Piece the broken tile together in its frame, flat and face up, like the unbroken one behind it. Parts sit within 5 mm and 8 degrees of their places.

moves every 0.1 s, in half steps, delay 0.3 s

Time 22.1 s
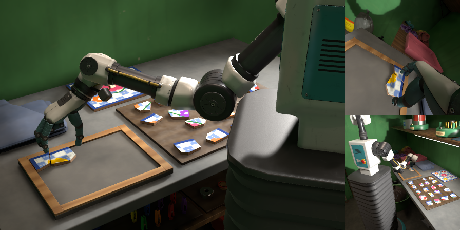C530 R423672512494600497410494457070t515504624i524589626m506589625r490541560l478541555e519629496

Rr500500502
R511494509t500503500i500501500m500499500r500501503
R528490530500498500500t500508500i500498500m500497500r500501500l501500499
R549488557501494498500t500502500i500501500m500499500r500501501l501500501
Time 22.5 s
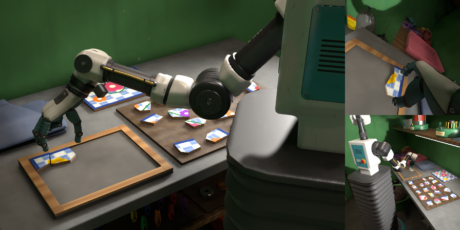C530 R423672512496600498410495457070t515504624i524589626m506589625r490539564l478539559e519629496

R570490579501492498500t500506500i500497500m500497500r500500499l500500499
R582492596501490498500t500499500m500499500r500500501l500500501
R587494600501490498500
R583494598501490498500t500497500
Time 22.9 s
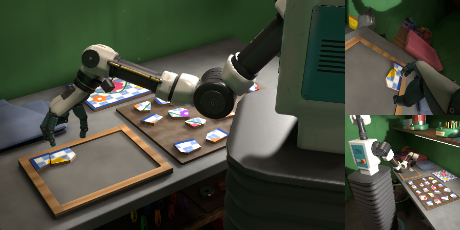C530 R432670523496600498412496454064t515509624i524588626m506587625r490540565l479539559e526632505

R586498597501490498500
R582498596501490498500t500499500
R585500599501490498500
R583500598501490498500
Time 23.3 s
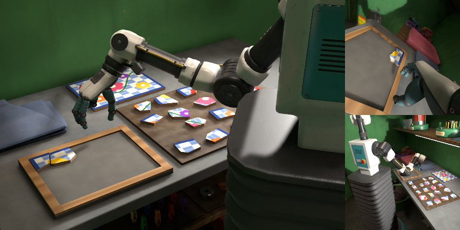C530 R448670542497600499415497448063t515508624i524586626m506586625r490540566l479539560e540631524

R585502599501490498500
R584504597501490498500
R585506599501490498500
R578506590501492498500
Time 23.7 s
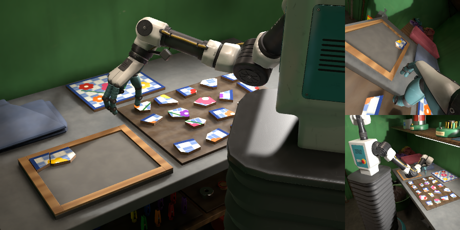C530 R465671563499600500419499442064t515508624i524586626m506586625r490540566l479539560e553624540

R567504576501494498500
R548506554501494498500
R532506536
R519504517
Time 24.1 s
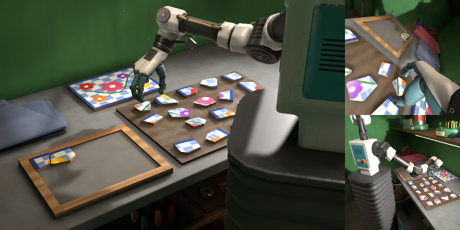C530 R482672583499600500423499437064t515508624i524586626m506586625r490540566l479539560e558615550

hold
R503498499
hold
hold
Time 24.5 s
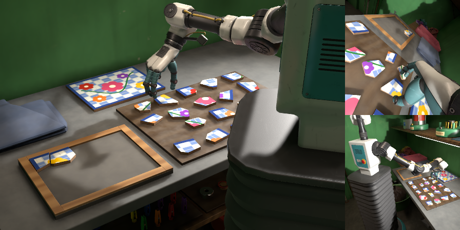C530 R488674591500600500424500435064t515508624i524586626m506586625r490540566l479539560e557612551

hold
hold
hold
R500494496
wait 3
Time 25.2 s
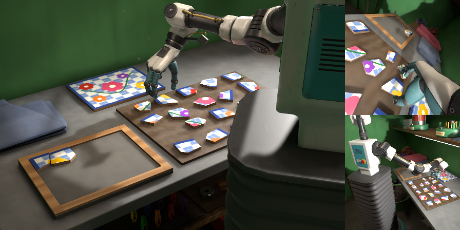C530 R488674591500600500424500435064t515508624i524586626m506586625r490540566l479539560e557613551

R505518504
R506536507
R504538502
R501524498
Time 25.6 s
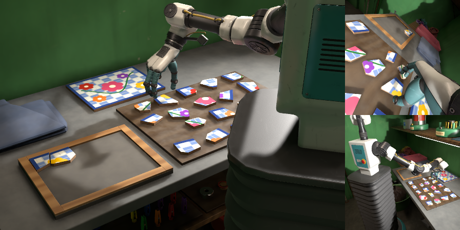C530 R488676591500600500424500435064t515508624i524586626m506586625r490540566l479539560e556613551

R502510496
hold
hold
hold
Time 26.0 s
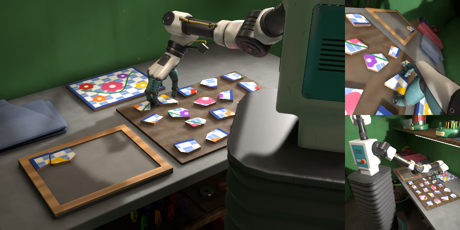C530 R488682592500600500424500435064t515508624i524586626m506586625r490540566l479539560e551613549

hold
Rt500512500i500489500m500488500
hold
Rt500511500i500489500m500488500
Rt500498500i500500499
Rt500503499i500497499m500499499
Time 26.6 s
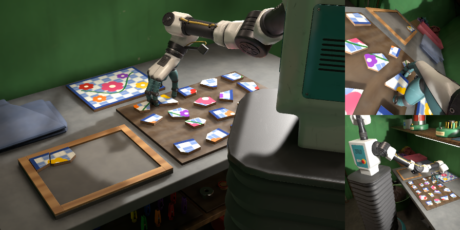C530 R488682592500600500424500435049t515515625i524579626m506577625r490540566l479539560e551613549

Rt501509499i499496499m500498499r500500497l500500498
R502494496t501511499l501500497
R502490496i499495500m500497499r500500497
R502480496m500496499r500500497l501501497
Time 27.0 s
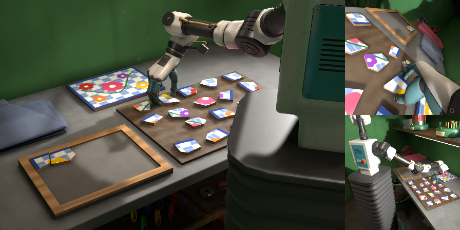C530 R488682592500600500424500435048t515513624i524578625m506575625r490540566l479539560e551613549

R502470496r500500497
R502464495i500494499r500500497l500500498
R502464496r500500497l500500498
R502470496
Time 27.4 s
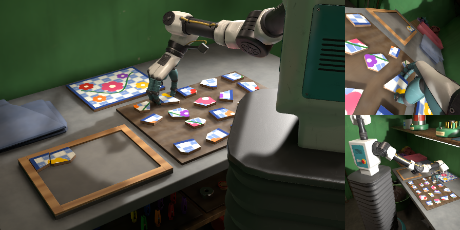C530 R488679592500600500424500435047t515515624i523578626m506575625r490540561l479540555e554613550

R502482496r500501498l500501498
hold
hold
Rr499501499l500501498
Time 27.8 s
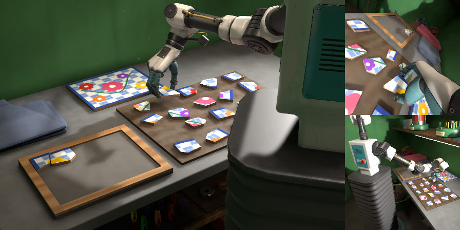C530 R488674592500600500424500435047t515515624i524578625m506575625r490540558l479540553e557612551

R497494492
R484490473499500502500
R466486448r500501499
R444486418499498502500
R430488397499498502500
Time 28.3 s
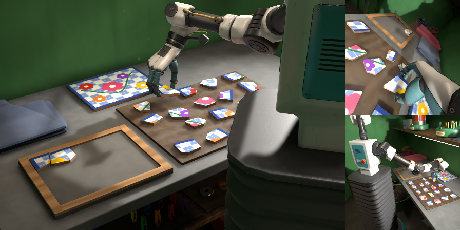C530 R487674590500600500424500435047t515515624i524578625m506575625r490541557l478542551e557613551

R422490386497498503500
R422492386
R422494386498498504500
R423496387498498504500
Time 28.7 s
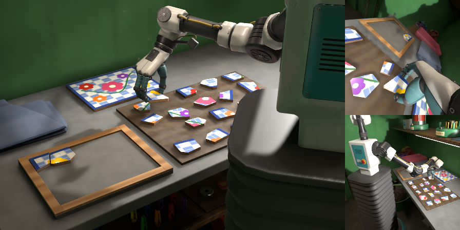C530 R474672571498600499425498434047t515515624i524578625m506575625r490542556l478542551e556621544

R423496389497498503500
R420496385497500503500
R422498386498500504500
R423498389498498504500
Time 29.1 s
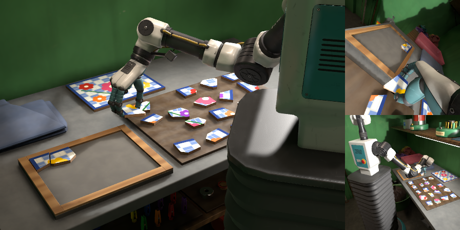C530 R459672550497600497426496433047t515515624i524578625m506575625r490542556l478542551e544629529

R423498389498498504500
R423500389498498504500
R424502390498498504500
R424502390498498504500
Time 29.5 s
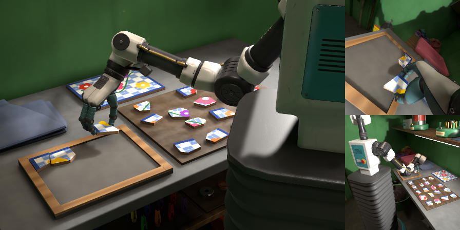C530 R442672526495600495426493433047t515515624i524578625m506575625r490542556l478542551e530632511

R436502403
R448504420499500502500
R465506445499500502500
R477504463
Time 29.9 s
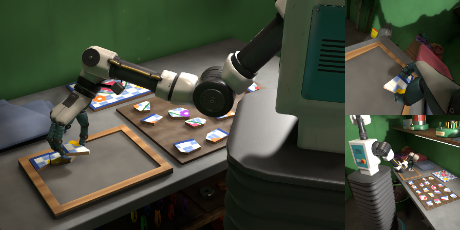C530 R426673503493600493427491432047t515515624i524578625m506575625r490542556l478542551e517627495

R489502484499500502500
R499498493
hold
hold
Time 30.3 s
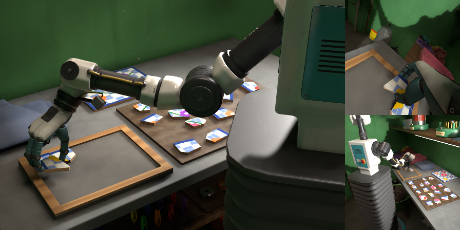C530 R419675493493599493428490432047t515515624i524578625m506575625r490542556l478542551e513624490

hold
hold
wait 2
R503498499
hold
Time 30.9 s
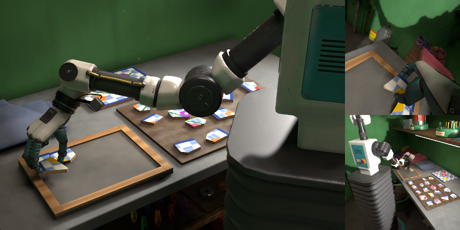C530 R419675493492599493428489432047t515515624i524578625m506575625r490542556l478542551e513624490

hold
R501496498
hold
R501498498
R501504498
R501508498
R501512498
R501514498
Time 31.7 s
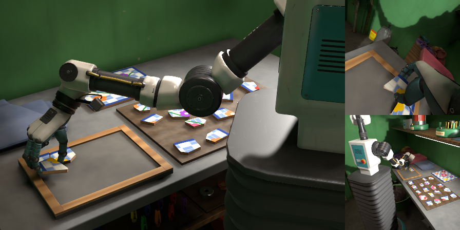C530 R419676493492599493428489432047t515515624i524578625m506575625r490542556l478542551e513624490

R501510498
R501502498
R500498500
R499498502
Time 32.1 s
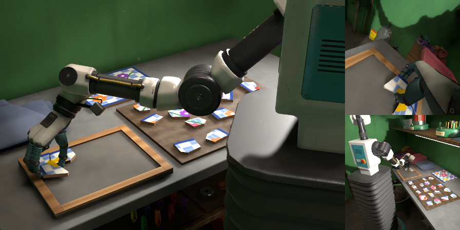C530 R419679493492599493428489432047t515515624i524578625m506575625r490542556l478542551e513624491

R498498504
R498496504
hold
hold
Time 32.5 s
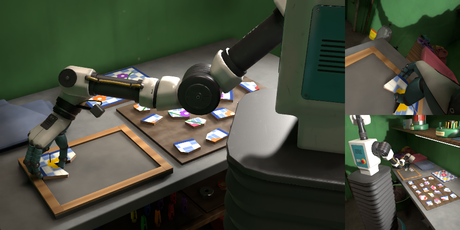C530 R419680494492599493428489432047t515515624i524578625m506575625r490542556l478542551e512623491

Rt500507499i500496500m500497499r500501500
R501498498t500502500i500499500m500499500
Rt500499500i500501500m500501500r500499500
R502498496t500497500i500503500m500503500r500499500
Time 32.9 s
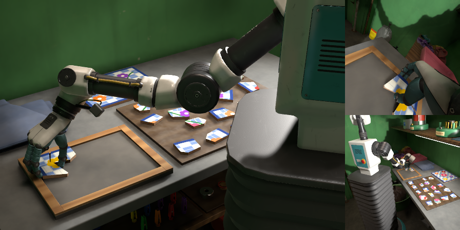C530 R418680494492599493428489432047t515514624i524578625m506575625r490543556l478542551e512623492

Rt500495500i500505500m500505500
Rt500494500i500505500m500508500r500499504l500499503
Rt500494500m500506500
Rr500499507l501498506
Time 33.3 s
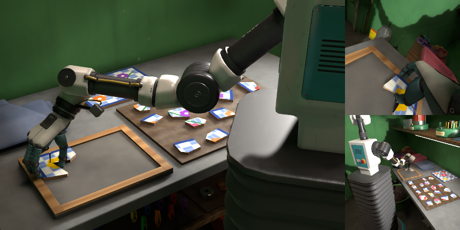C530 R418680494492599493428489432054t515512624i524582625m506579625r490542556l478542551e512623492

Rt500496500l500499503
Rr500500504
Rr500500502l500500502
R501496498r500500502
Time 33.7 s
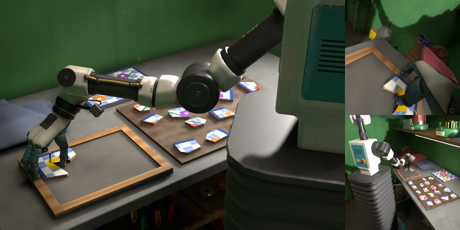C530 R418680494492599493428489432061t515509624i524584625m506584625r490540563l478539556e512623492

R503490499t500498500
R501480498l501500502
R501468498t500502500
R500460496507500494500t500503500
R500458496511500490500
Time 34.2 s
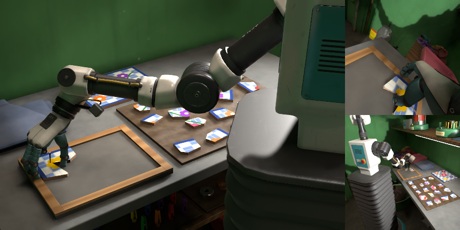C530 R418679494492599493428490432063t515506624i524584625m506584625r490540566l478539558e512623492

R500470496508500492500
R501488498
R501496498501500498500
hold
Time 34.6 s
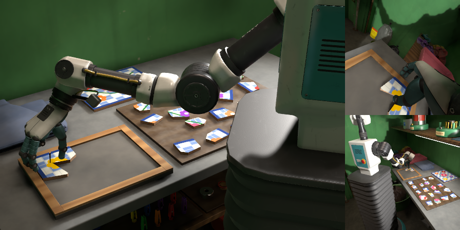C530 R418672494497600497427496432061t515509624i524584625m506584625r490540566l479539559e510622489

hold
R527492512500492500500t500505500i499495500m500495500
R554488531500484500500
R585490555500476500500i500495500m500495500
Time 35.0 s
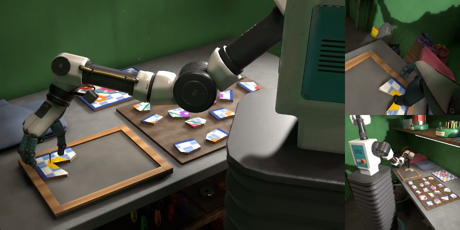C530 R418671494498600498427497432060t515509624i524584625m506584625r490540566l479539559e510621489

R603492568500470500500t500504500i500495500m500496500
R612494574500466500500t500504500
R612494572501464498500i500498500
R614496573501464498500t500507499i500496499m500496499r500500497l500500498
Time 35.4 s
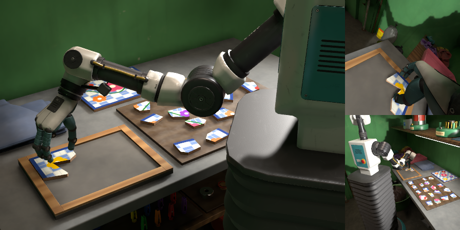C530 R434670505498600498439497421049t515514624i524578625m506578625r490540566l479539559e520629497

R615498571501464498500t500501500i500499500m500499500r499500500l500499500
R612498572499466497500i500501500r500500501l500500501
R614498573499466497500
R614498573501464498500i500501500m500501500
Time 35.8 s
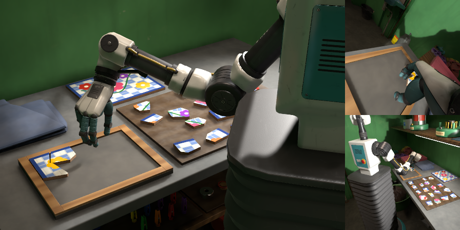C530 R457669520498600499461498408040t515520624i524574625m506575625r490540564l479539558e535634513

R612498572501464498500
R614498573500466500500
R614500573500466500500
R614500573501466498500
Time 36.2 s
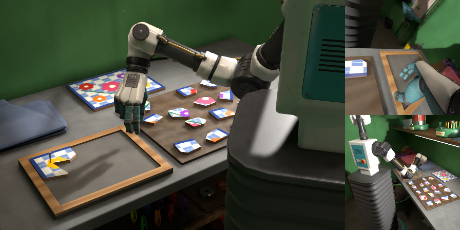C530 R477670534499600499482499402043t515518624i524576625m506576625r490540566l479539560e553631531

R612500572501466498500
R612500574501466498500
R611502571501466498500
R612502572501466498500
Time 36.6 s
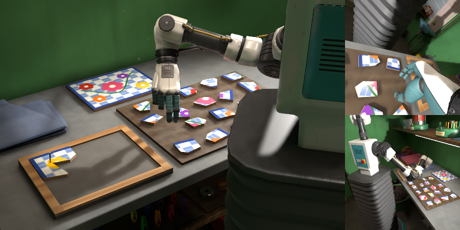C530 R501670550499600499507499400044t515518624i524576625m506576625r490540566l479539560e571620546

R612502572500466500500
R612504572500464500500
R609504570501466498500
R594504559501470498500
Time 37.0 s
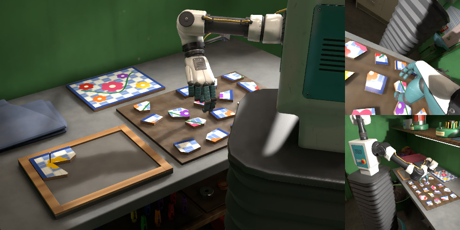C530 R525671566500600500531500405044t515518624i524576625m506576625r490540566l479539560e584604556

R577504549500476500500
R553504533502484501500
R535504520503488499500
R516500507501494498500
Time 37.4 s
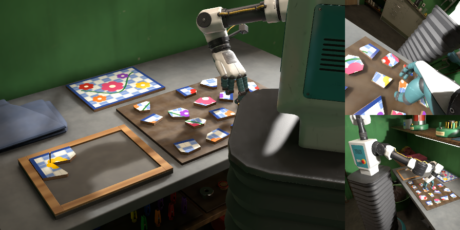C530 R546673580500600499552500415044t515518624i524576625m506576625r490540566l479539560e590591561

R504498500
hold
hold
hold
